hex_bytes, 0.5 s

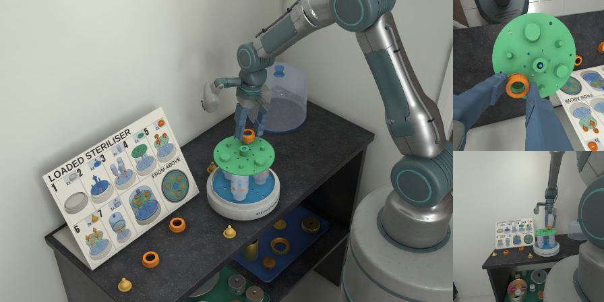R 31 1085 1337, -15 99 -6, -92 -16 -35, 40. Base. Camera 2101, -1 65 76, 100 1 0

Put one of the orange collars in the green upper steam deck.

8127C28978057EB8D4959800800800
